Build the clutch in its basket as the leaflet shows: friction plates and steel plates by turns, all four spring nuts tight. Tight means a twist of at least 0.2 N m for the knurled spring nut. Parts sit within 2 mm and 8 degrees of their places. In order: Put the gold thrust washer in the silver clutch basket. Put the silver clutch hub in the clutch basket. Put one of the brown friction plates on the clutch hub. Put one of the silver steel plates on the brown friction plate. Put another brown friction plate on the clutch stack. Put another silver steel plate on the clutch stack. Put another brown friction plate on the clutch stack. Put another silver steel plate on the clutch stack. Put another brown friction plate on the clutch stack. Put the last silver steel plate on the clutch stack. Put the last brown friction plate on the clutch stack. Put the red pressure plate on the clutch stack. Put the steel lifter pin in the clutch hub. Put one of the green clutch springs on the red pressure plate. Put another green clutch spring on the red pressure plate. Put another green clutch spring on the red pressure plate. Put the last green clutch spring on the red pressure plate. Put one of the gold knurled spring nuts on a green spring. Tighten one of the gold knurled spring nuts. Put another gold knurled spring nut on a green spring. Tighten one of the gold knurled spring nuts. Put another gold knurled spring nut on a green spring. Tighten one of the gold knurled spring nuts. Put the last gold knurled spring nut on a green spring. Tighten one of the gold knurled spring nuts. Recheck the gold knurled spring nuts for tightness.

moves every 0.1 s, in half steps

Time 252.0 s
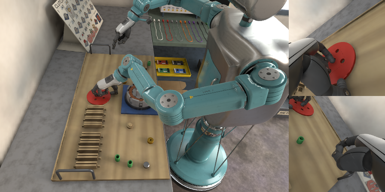C546 R484646484500600499411500454000t533578595i529610622m505540564e559601546 L469673412492600503594507532027t516482606i516424607m506456567e533622354

Lm500500502
hold
Lm500500502
Lm500500502
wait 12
L499500498
hold
L499500498500498500500
hold
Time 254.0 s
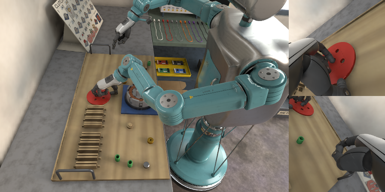C546 R484646484500600499411500454000t533578595i529610622m505540564e559601546 L468673412492600503594507533026t516481606i516424607m506456570e533622354

Lt499496499i501506499m500500499
hold
Lt499495499i501507499
Lt499494499i501508498m500500499
hold
Lt500492498i502509497m500500498
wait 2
L501500502t500491498i501511497m500500499
hold
L498498501t500490497i501512496m500500499
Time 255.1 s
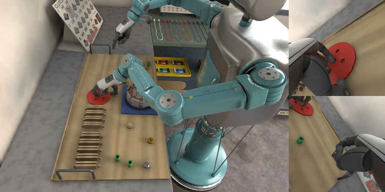C546 R484646484500600499411500454000t533578595i529610622m505540564e559601546 L469673412492600503594507533026t516481607i516424608m506456566e533622355

hold
Lt500488497i502513496m500499499
hold
Lt500487496i502514495m500499498
hold
Lt500486496i502515494
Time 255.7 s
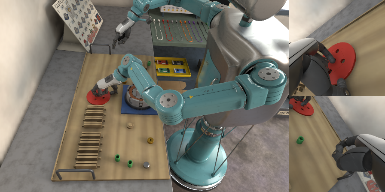C546 R484646484500600499411500454000t533578595i529610622m505540564e559601546 L468673412492600503594507533027t516481607i516424608m506455564e532622355

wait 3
L502498499
L502494499
L500490500
L500488500
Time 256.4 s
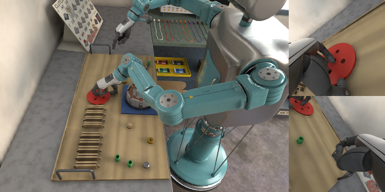C546 R484646484500600499411500454000t533578595i529610622m505540564e559601546 L468672412492600503594507533027t516481607i516424608m506455564e532622354

L501486502
L500488500
L500490500
hold
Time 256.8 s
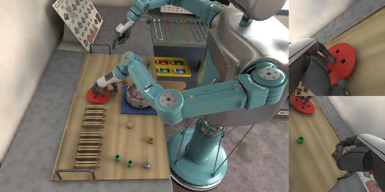C546 R484646484500600499411500454000t533578595i529610622m505540564e559601546 L468669412492600503594507533027t516481607i516424608m506455564e532621354

hold
hold
L500490500
L500480500
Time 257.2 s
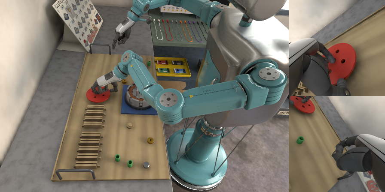C546 R484646484500600499411500454000t533578595i529610622m505540564e559601546 L468668412492600503594507533027t516481607i516424608m506455564e532621354

L503464500
L510450500500502500500
L527440499501506502500
L547440495501508502500e498474466
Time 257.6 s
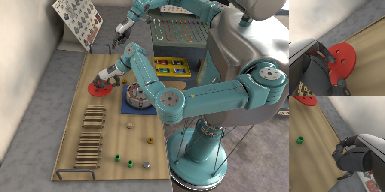C546 R484646484500600499411500454000t533578595i529610622m505540564e559601546 L473657412492600504595507531027t516481607i516424608m506455564e531617352

L566438493501510502500e502474458
L582440493502514499500e505480455
L589448493502516499500e508486455
L593462492503516500500e509492460
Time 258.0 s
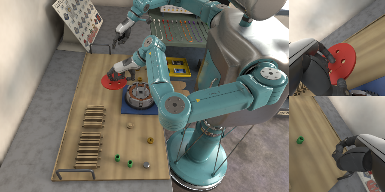C546 R484646484500600499411500454000t533578595i529610622m505540564e559600546 L490646410491599506598507521027t516481607i516424608m506455564e532613342

L599476489503516500500
L602490490503518500500e511494463
L598502491502516499500e509486467
L586510492502514499500e507482474
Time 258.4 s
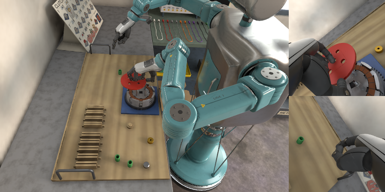C546 R484646484500600499411500454000t533578595i529610622m505540564e559600546 L508644408491599509599508510027t516481607i516424608m506455564e535611334

L559514496502510499500e503484482
L533516496502506499500e501490489
L514510499e501496494
hold
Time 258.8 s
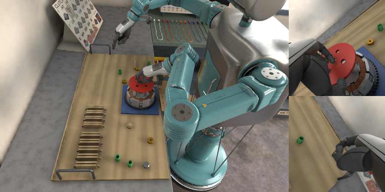C546 R484646484500600499411500454000t533578595i529610622m505540564e559601546 L517646408491599511600508505027t516481607i516424608m506455564e535609332

hold
hold
L500506500499502498500
L501512502
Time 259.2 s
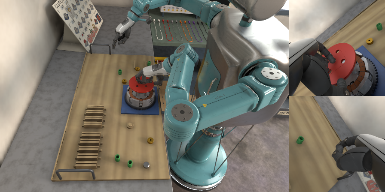C546 R484646484500600499411500454000t533578595i529610622m505540564e559601546 L517647408492599510600507504027t516481607i516424608m506455564e535609332

L503518500500504500500
L503522500501504502500
L502520499501504502500
L500512500
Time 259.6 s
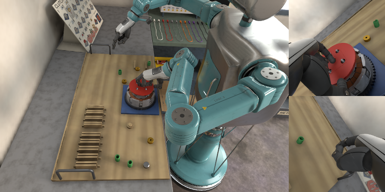C546 R484646484500600499411500454000t533578595i529610622m505540564e559601546 L518652408492599511600508502027t516481607i516424608m506455564e536612330

hold
hold
L500500500
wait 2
L500500500
L500504500
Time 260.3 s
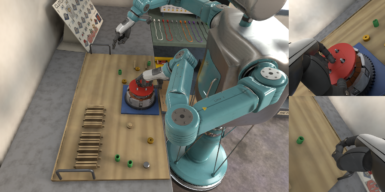C546 R484646484500600499411500454000t533578595i529610622m505540564e559601546 L518652408492599511600508502027t516481607i516424608m506455564e536613330

L500506500498500501500
L500506500
L500506500
L502506499
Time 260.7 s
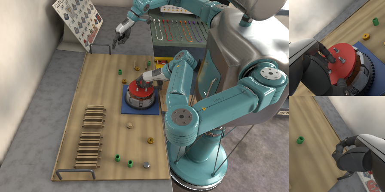C546 R484646484500600499411500454000t533578595i529610622m505540564e559601546 L518654408492599510600508502027t516481607i516424608m506455564e537613331

hold
L500500500
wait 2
Lt499489497i502512496m500500499
Lt500496499i501504499
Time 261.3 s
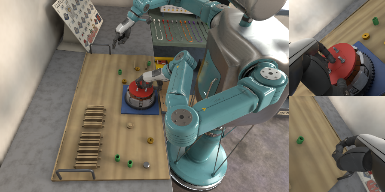C546 R484646484500600499411500454000t533578595i529610622m505540564e559601546 L518654408492599510600508502027t516481607i516424608m506455563e537614330

Lt500501500i500499500m500500501
Lt500502501m500500501
Lt500503501i499497500
L500502500t500503501m500501502
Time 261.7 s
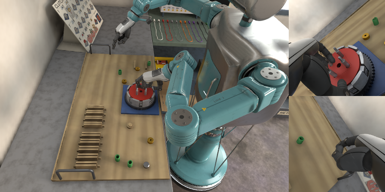C546 R484646484500600499411500454000t533578595i529610622m505540564e559601546 L518654408492599510600508502029t516483608i516423608m506455564e537614330

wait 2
Lm500500501
hold
L500500500
L500494500
L500486500
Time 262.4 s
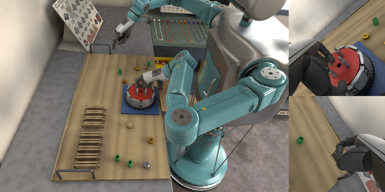C546 R484646484500600499411500454000t533578595i529610622m505540564e559601546 L518654408492599510600508502031t516484608i516421608m506456566e537613331

L500476500m500500503
L500470500m500501505
L500472500m500500506e496478501
L500480500m500500505
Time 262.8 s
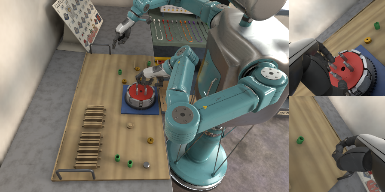C546 R484646484500600499411500454000t533578595i529610622m505540564e559600546 L518648408491599510600508502030t516484608i516421608m506456571e536610331

L500490500
hold
Lm500500501
hold
L500498500
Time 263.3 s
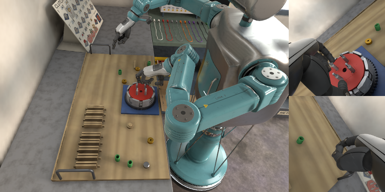C546 R484646484500600499411500454000t533578595i529610622m505540564e559600546 L518647408492599510600508502031t516484608i516421608m506456574e536609331

L500492500
L500486500
L500484500
L500484500
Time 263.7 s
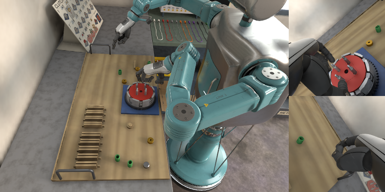C546 R484646484500600499411500454000t533578595i529610622m505540564e559600546 L518644408492599510600508502031t516484608i516421608m506456574e535608331

L500490500
L500496500
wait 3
Lt500502503i499497505
Lt502509511i499489513
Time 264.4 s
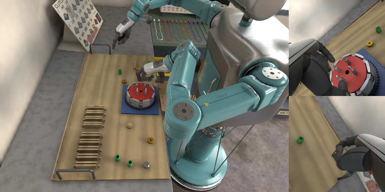C546 R484646484500600499411500454000t533578595i529610622m505540564e559600546 L518643408492599510600508502033t516486610i515419612m506456574e535607331

Lt500518515i499479515
Lt497523511i501478509
Lt499517504i501487502
Lt500510500i501496500
